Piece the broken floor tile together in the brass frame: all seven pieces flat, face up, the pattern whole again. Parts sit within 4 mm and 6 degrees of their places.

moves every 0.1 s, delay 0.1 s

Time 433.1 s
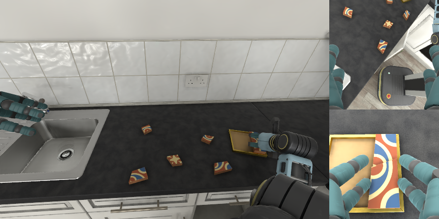C535 R603621360516569571598500479038t519473631i519527631m481527631r481473631e567623262 L426553317572563528559465427112t519566631i519434631m481434631r481566631e393548231

R501500497
hold
Rm500490497r500510497
hold
hold
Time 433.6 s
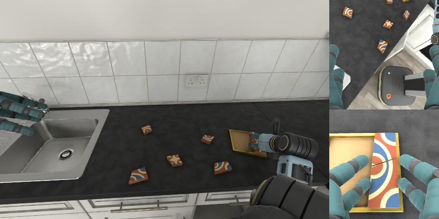C535 R603621359516569571598500479038t519473631i519527631m481526631r481473631e567623261 L426553317572563528559465427112t519566631i519434631m481434631r481566631e393548231

hold
Rt500493500i500507500m500497498r500503498
Rm500499499r500502499
Rm500500499r500500499
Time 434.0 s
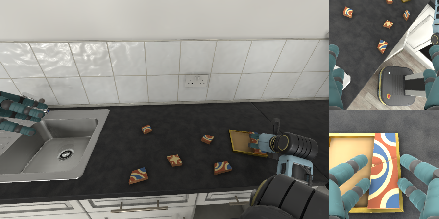C535 R603621359516569571598500479044t519470631i519530631m481527630r481473630e567623261 L426553317572563528559465427112t519566631i519434631m481434631r481566631e393548231

Rm500501499r500500499
Rm500502500r500499500
Rm500503500r500498500
Rm500505501r500496501
Rm500505501r500495501
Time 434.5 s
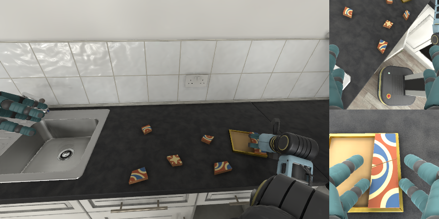C535 R603621359516569571598500479051t519466631i519534631m481530630r481471630e567623262 L426553317572563528559465427112t519566631i519434631m481434631r481566631e393548231

hold
hold
R500496499r500498500
R500491499
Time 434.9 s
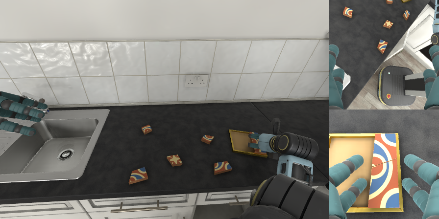C535 R603621359516569571598500479051t519466631i519534631m481534631r481467631e567623262 L426553317572563528559465427112t519566631i519434631m481434631r481566631e393548231

R497482500501497500500
R492474501500494500500
R484472503500488500500e517493510
R477476505500483500500e518493510
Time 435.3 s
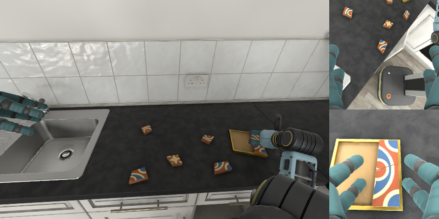C535 R602615360513569572599500483052t519466631i519534631m481534631r481466631e569623264 L426553317572563528559465427112t519566631i519434631m481434631r481566631e393548231

R471484506500479500500
R468492506500476501500
R467497507500475501500
R467499507501475501500
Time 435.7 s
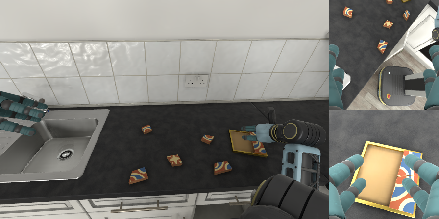C535 R592610362495569572600500507052t519466631i519534631m481534631r481466631e574620267 L426553317572563528559465427112t519566631i519434631m481434631r481566631e393548231

R467499507501475500500
R467499506501475500500
R467499506500475500500
R467499506500475501500
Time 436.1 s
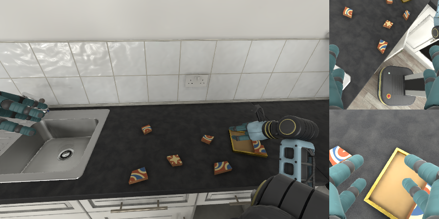C535 R580610365474569568593500536052t519466631i519534631m481534631r481466631e576619269 L426553317572563528559465427112t519566631i519434631m481434631r481566631e393548231

R467499507500475501500
R467499507500475501500
R467499506500476500500
R468499506501476500500
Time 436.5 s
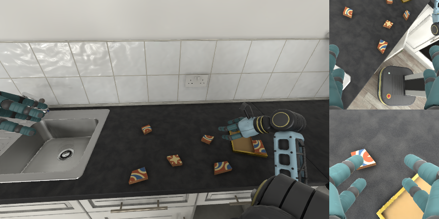C535 R568610367455569557579500562052t519466631i519534631m481534631r481466631e579617275 L426553317572563528559465427112t519566631i519434631m481434631r481566631e393548231

R468502506501476500500
R468505506500476500500
R469509506500477500500
R472512505500479501500
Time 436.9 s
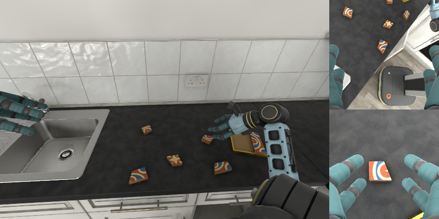C535 R556611370441569542558500581052t519466631i519534631m481534631r481466631e581615281 L426553317572563528559466427112t519566631i519434631m481434631r481566631e393548231

R479511503500484501500
R487508502501490500500
R494504500501495500500
hold
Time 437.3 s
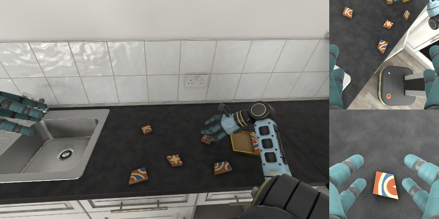C535 R549615371434568531542500591052t519466631i519534631m481534631r481466631e581613286 L426553317572563528559465427112t519566631i519434631m481434631r481566631e393548231

hold
hold
R500503499
R500508499
R500515500
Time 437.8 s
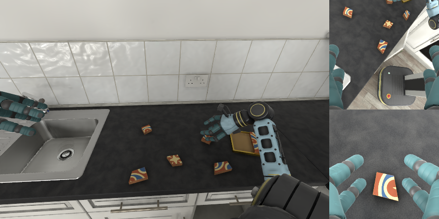C535 R549615371433568531542500591052t519466631i519534631m481534631r481466631e581613286 L426553317572563528559465427112t519566631i519434631m481434631r481566631e393548231

R500518500
R500516500
R500512499
R500507499
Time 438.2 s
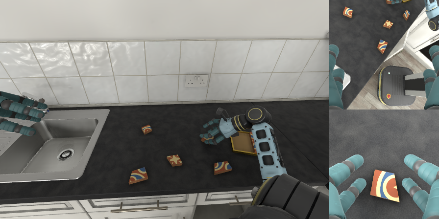C535 R549621371433568530541500591052t519466631i519534631m481534631r481466631e580614285 L426553317572563528559465427112t519566631i519434631m481434631r481566631e393548231

hold
hold
hold
hold
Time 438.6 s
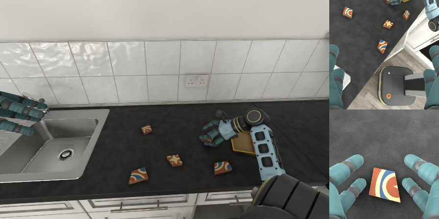C535 R549623371433568531542500591052t519466631i519534631m481534631r481466631e580615284 L426553317572563528559465427112t519566631i519434631m481434631r481566631e393548231

Rt500512500i500488500m500488500r500512500
hold
Rt500508500i500493500m500492500r500508500
Rt500508497i500489497m500489497r500511497
Rt500513495i500479493m500478493r500522493
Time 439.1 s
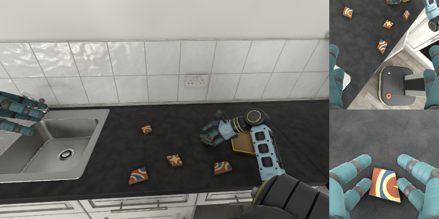C535 R549623371433568531542500591032t519476631i519524631m481526631r481474631e580615284 L426553317572563528559465427112t519566631i519434631m481434631r481566631e393548231

Rt500516494i500475490m500473490r500527490
Rt500509496i500484493m500476491r500524491
Rt500491504i500513505m500497500r500503500
Rt500488505
